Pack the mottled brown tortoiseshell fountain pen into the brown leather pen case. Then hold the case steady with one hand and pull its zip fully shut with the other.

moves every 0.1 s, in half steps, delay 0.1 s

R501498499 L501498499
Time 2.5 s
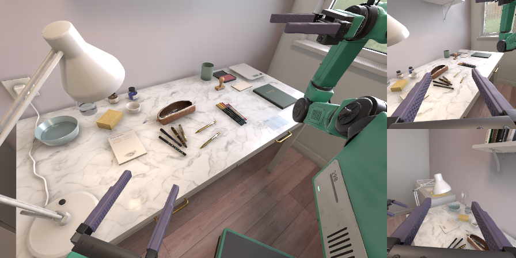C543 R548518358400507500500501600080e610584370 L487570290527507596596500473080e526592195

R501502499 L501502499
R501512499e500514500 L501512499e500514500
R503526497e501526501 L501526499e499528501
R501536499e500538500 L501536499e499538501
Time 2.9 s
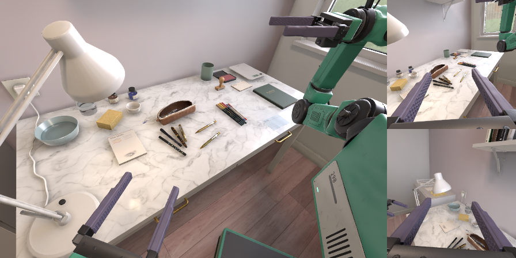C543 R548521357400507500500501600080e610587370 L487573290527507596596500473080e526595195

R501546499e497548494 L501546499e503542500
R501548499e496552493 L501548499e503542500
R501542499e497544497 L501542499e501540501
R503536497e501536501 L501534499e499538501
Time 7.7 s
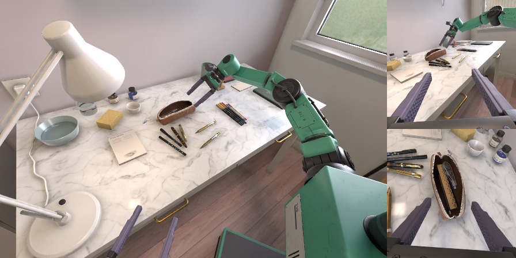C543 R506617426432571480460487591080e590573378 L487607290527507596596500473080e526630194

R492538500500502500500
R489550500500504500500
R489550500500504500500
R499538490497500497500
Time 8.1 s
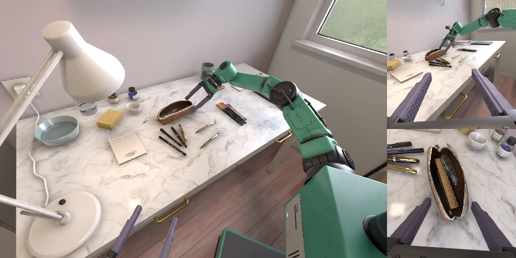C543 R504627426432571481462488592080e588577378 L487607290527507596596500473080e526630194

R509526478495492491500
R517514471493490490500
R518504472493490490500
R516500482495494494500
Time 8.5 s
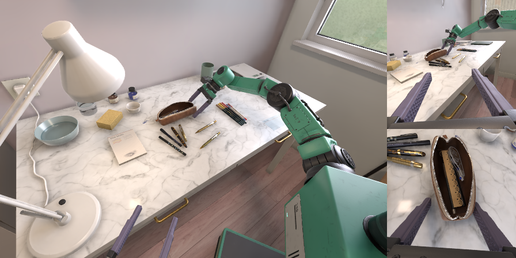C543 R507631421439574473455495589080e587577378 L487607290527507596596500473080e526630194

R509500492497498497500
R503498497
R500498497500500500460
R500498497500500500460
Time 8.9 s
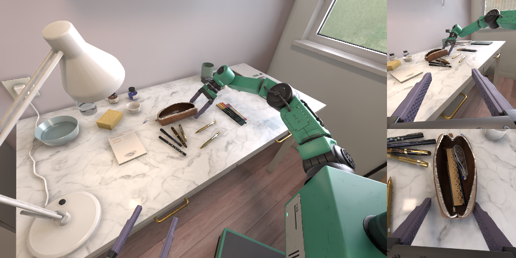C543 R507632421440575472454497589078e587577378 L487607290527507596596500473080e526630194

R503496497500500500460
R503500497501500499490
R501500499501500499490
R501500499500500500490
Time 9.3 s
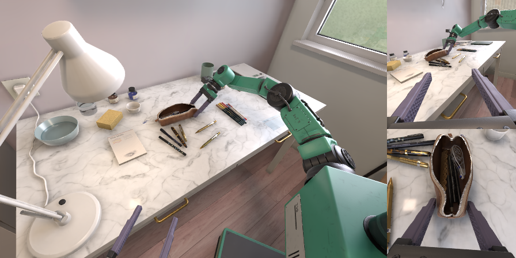C543 R507631420440575472455497589061e587577378 L487607290527507596596500473080e526630194

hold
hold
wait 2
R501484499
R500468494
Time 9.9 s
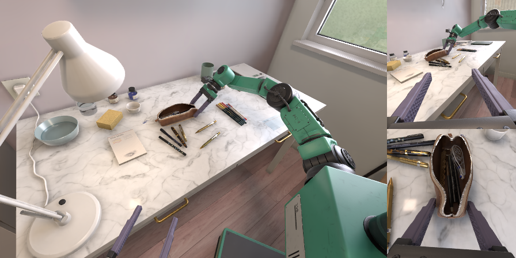C543 R508631421440575472455497589061e587577378 L487608290527507596596500473080e526630194

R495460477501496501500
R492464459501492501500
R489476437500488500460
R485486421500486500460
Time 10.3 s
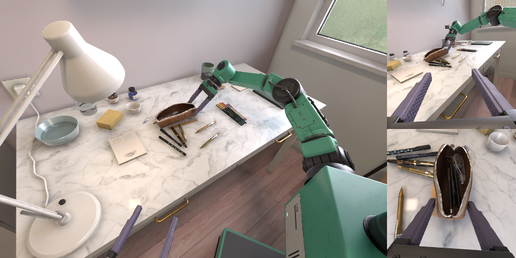C543 R505624412441575469450496586063e590571377 L487607290527507596596500472080e526630194

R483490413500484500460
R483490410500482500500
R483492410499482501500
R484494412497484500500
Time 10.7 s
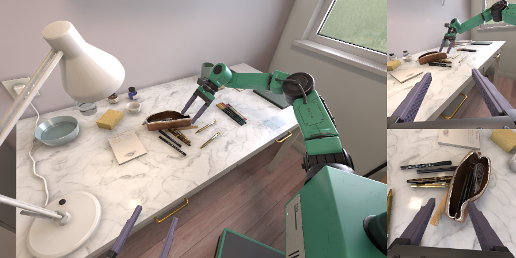C543 R501622393445575462440496580063e595566376 L487607290527507596596500472080e526630194

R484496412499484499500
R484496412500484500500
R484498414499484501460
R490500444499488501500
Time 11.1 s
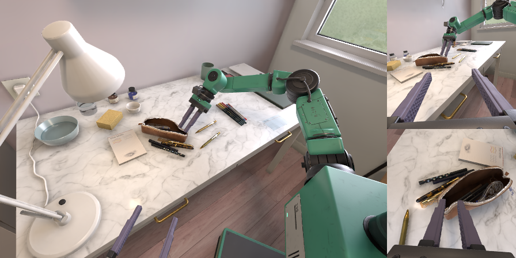C543 R497622374451575456430496572023e594563375 L487607290527507596596500472080e526630194

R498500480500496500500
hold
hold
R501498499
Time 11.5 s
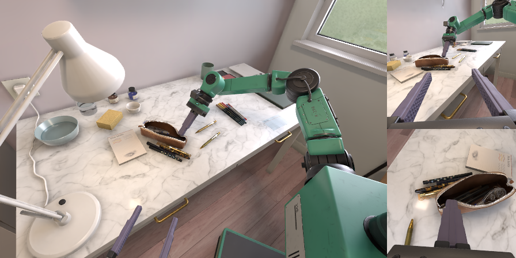C543 R497622372451575455429496570000e594563374 L487607290527507596596500473080e526630194

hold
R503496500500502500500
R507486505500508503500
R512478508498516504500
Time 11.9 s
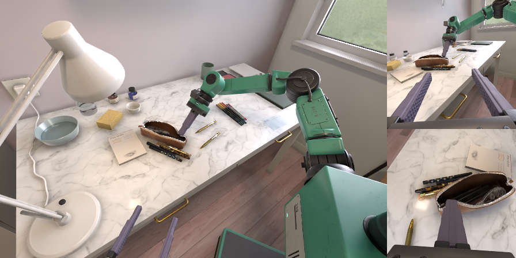C543 R497621372450575456431496572000e595563374 L487608290527507596596500473080e526630194

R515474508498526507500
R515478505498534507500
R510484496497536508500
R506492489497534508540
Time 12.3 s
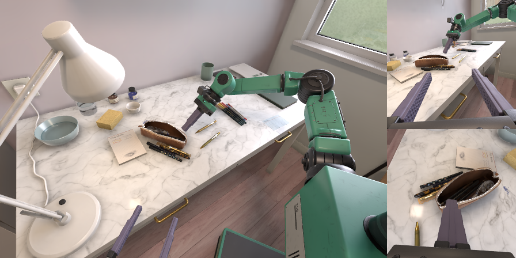C543 R500617373437571468450494587000e608563374 L487607290528507596596500472080e526630194

R506496489497534508540
R506498492497536508540
R506496492497536508540
R507496490497536508532
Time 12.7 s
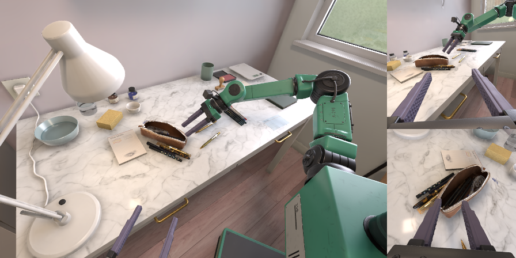C543 R500616371427566483473494596055e614562372 L487607290528507596596500472080e526630195

R506498492495536507500
R505500493495534507500
R500506494497534508500
R497510497498536507500
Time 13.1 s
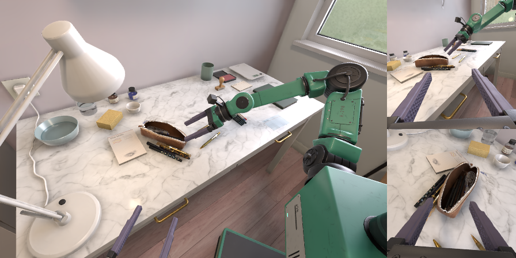C543 R501617370421561505503497600072e615551364 L487607290527507596596500472080e526630195

R494514497498536507500
R493514498497532508500
R496510498498524507500e462480486
R500506500500518506500e475490493
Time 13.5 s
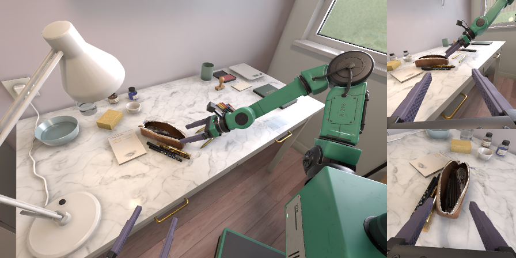C543 R500620369421557521525499597072e607543359 L487608290527507596596500473080e526630195

hold
hold
R501498501500500500500
hold
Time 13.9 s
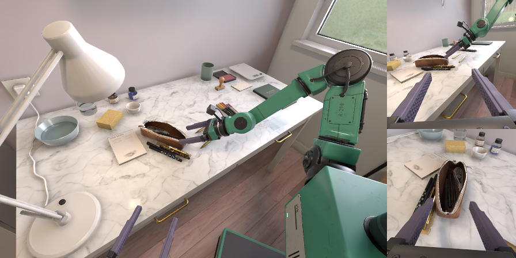C543 R500620369421556526531500595072e604541358 L487607290527507596596500473080e526630194

R499504499
R493518498e485516519
R487530501e480528532
R488530505500498500500
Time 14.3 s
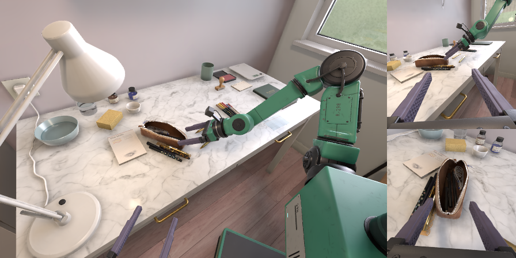C543 R498624370421556526531500595072e601544361 L487608290527507596596500473080e526630194

R493522510
R498512513500496500500
R502510514500496500500
R504510516500496500500
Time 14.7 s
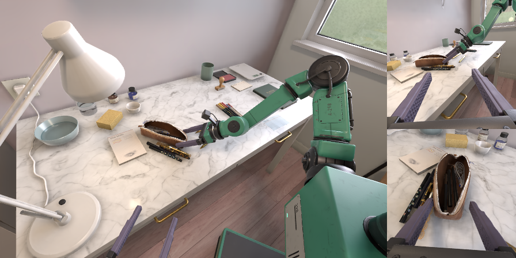C543 R497628372421556524529500596072e601549366 L487607290527507596596500473080e526630194

R504514513500496500500
R502516509500496500500
R503514503
R503506500
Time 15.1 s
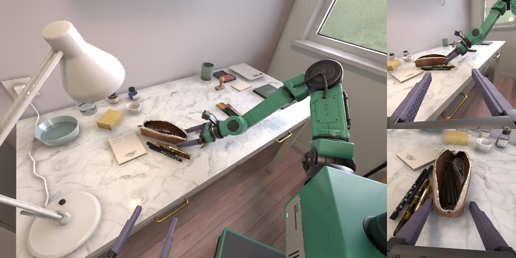C543 R497631374420556522526500597072e603553368 L487608290527507596596500473080e526630194

hold
R501498499500500500460
R501498499500500500460
R501498499500500500460
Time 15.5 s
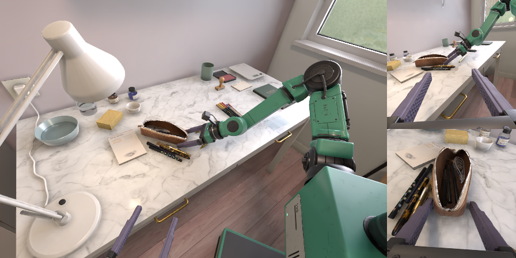C543 R497632374420556522526500597061e602554369 L487607290527507596596500473080e526630194

R501500499500500500490
R503500500500500500490
R503500500500498500490
hold
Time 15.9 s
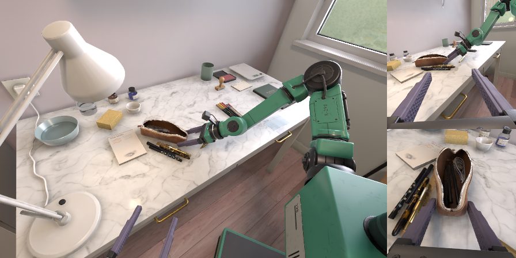C543 R497632374420556521526500597061e603554369 L487607290527507596596500473080e526630195

hold
R501500499
hold
hold
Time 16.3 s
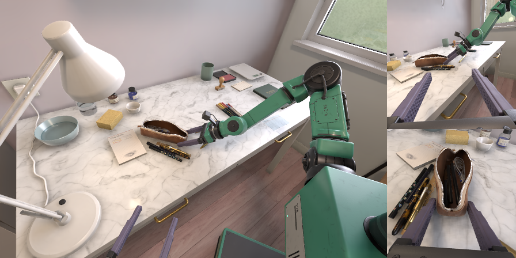C543 R497632374420556521525500597061e603554369 L487607290527507596596500473080e526630195

R501484499
R501470499
R501462499
R501464499
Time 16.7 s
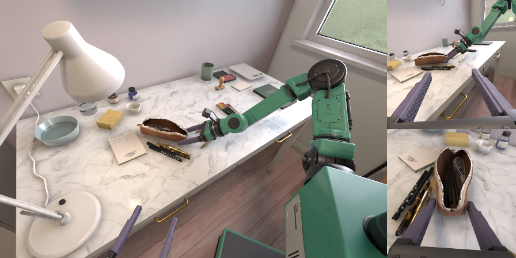C543 R497627374420556521525500597061e605551367 L487607290527507596596500472080e526630195

R500476500
hold
hold
R503498500
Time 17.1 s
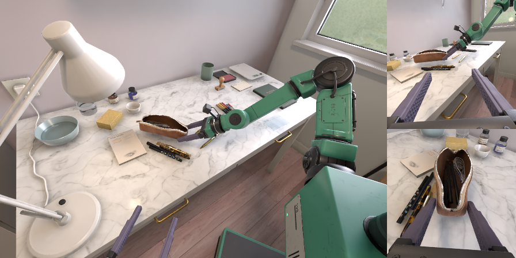C543 R497624374420556521525500597061e605549365 L487608290527507596596500473080e526630195

hold
R502498496
R499498490501494501500
R495496483501484501500
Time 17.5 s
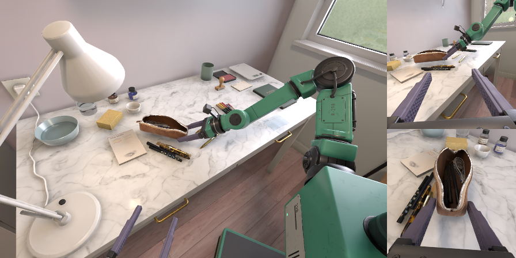C543 R497624373420556520524500597061e606550366 L487607290527507596596500473080e526630194

R493494474501476501500
R492496464499470501500
R489496458499466501500
R489494458501466501500
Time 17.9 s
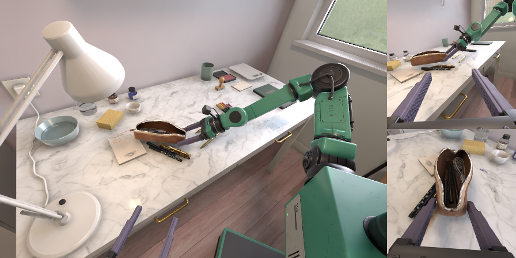C543 R495624366417556501502500600061e610558371 L487607290527507596596500473080e526630194

R490496460501466501500
R492496459499466501500
R492496459499466501500
R492496461501466501500
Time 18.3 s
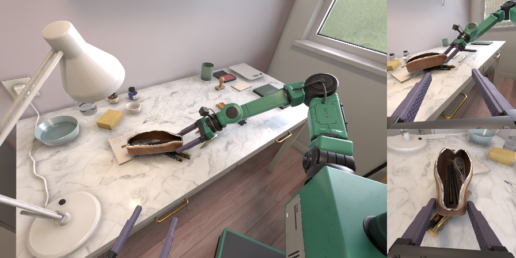C543 R492624357420556479475500597061e610568376 L487607290527507596596500473080e526630194

R492498461500466500500
R493498460499466501500
R495498462500466503500
R495500462500466503500
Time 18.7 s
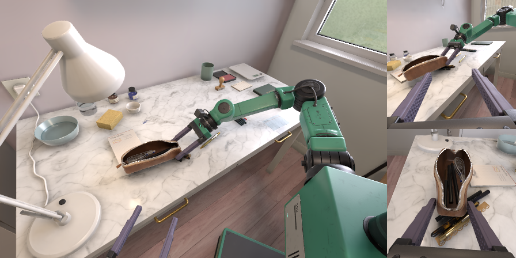C543 R490624349428556459450500587061e604574378 L487608290527507596596500473080e526630194

R496500460500466500500
R496500460500468500500
R495500462499468501500
R495502462499468501500
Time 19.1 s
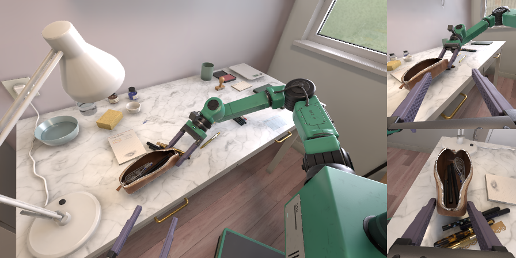C543 R489624340442556441429500571061e595573378 L487607290527507596596500473080e526630194

R496508466499472501500
R498514474500478503500
R501520486501488501500
R502524496e485502498
